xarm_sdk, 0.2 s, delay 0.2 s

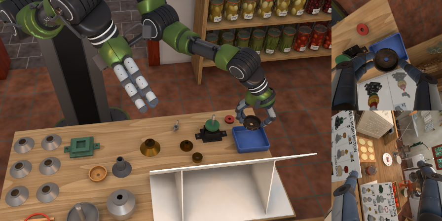R 792 159 484, 75 34 -57, 65 -21 73, 126, tips 0 -75 146, 12 74 147, -12 74 147. L 632 548 102, -1 0 -100, 66 75 -1, 52, tips 0 35 145, 12 -34 147, -12 -35 147. Camera 1242 58 968, -64 19 -74, 30 95 -1
right.set_servo_cartesian([792.2, 159.3, 483.8, 128.1, -22.4, 98.1])
right.set_gripper_position(850)
right.move_thumb(0.0, -74.9, 145.6)
right.move_index(11.5, 73.6, 146.7)
right.move_middle(-11.5, 73.6, 146.7)
left.set_servo_cartesian([632.1, 548.0, 102.4, -179.4, -0.3, 138.7])
left.set_gripper_position(349)
left.move_thumb(0.0, 34.6, 145.0)
left.move_index(11.5, -33.7, 146.8)
left.move_middle(-11.5, -34.6, 146.6)

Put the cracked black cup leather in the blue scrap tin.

right.set_servo_cartesian([792.1, 159.0, 483.7, 128.1, -22.4, 98.0])
left.set_servo_cartesian([635.1, 553.4, 73.4, -179.9, 0.2, 138.1])
left.set_gripper_position(249)
left.move_thumb(0.0, 25.4, 143.4)
left.move_index(11.5, -26.7, 145.8)
left.move_middle(-11.5, -26.6, 145.6)
